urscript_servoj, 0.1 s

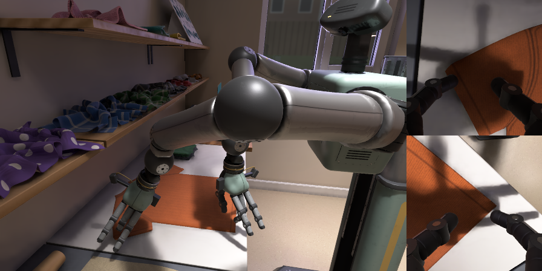R joints 112 -18 -113 94 -58 19 68, 375 164 810, 0 0 -100, -71 70 0, 37, tips 0 -28 145, 23 102 129, 0 26 146, -23 103 129. L joints 104 39 -123 95 -49 -14 -126, 677 247 801, 47 0 -88, 0 -100 0, 37, tips 0 29 145, 23 -102 130, 0 -26 146, -23 -102 130. Torso joints 624. Base. Camera 364 789 1268, 15 -93 -32, -99 -17 2
servoj([1.9596, -0.3222, -1.9777, 1.6391, -1.0103, 0.3275, 1.1846]) # right
rq_move(181) # right
set_thumb([0.000, -0.028, 0.145]) # right
set_index([0.023, 0.102, 0.129]) # right
set_middle([0.000, 0.026, 0.146]) # right
set_ring([-0.023, 0.103, 0.129]) # right
servoj([1.8228, 0.6802, -2.1523, 1.6530, -0.8492, -0.2474, -2.1996]) # left
rq_move(180) # left
set_thumb([0.000, 0.029, 0.145]) # left
set_index([0.023, -0.102, 0.130]) # left
set_middle([0.000, -0.026, 0.146]) # left
set_ring([-0.023, -0.102, 0.130]) # left
set_torso([0.624])
set_base([0.000, 0.000, 0.0000])

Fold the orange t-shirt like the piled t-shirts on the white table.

servoj([1.9326, -0.3281, -2.0023, 1.6266, -0.9983, 0.3059, 1.1751]) # right
set_index([0.023, 0.103, 0.130]) # right
servoj([1.7999, 0.6341, -2.1519, 1.5675, -0.8698, -0.1789, -2.2184]) # left
rq_move(181) # left
set_thumb([0.000, 0.028, 0.144]) # left
set_index([0.023, -0.103, 0.129]) # left
set_middle([0.000, -0.026, 0.147]) # left
set_ring([-0.023, -0.103, 0.129]) # left
set_base([0.000, 0.000, 0.0004])
